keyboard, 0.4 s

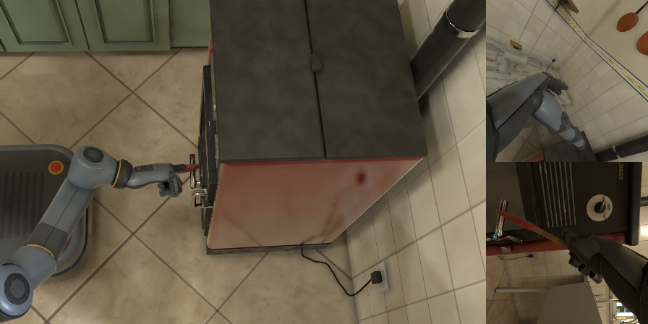R -27 1260 387, 55 65 -52, 81 -29 50, 0, tips 67 95 79, 25 46 64, 6 46 58, -14 42 51. L -161 643 862, 96 24 -15, -13 -10 -99, 96, tips 17 13 122, 29 -106 124, 6 -107 125, -18 -107 121. Camera 1997, 9 93 36, 100 -10 0

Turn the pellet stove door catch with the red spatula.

R> a4 r1 w30 k9 l1 index 0 -1 -1
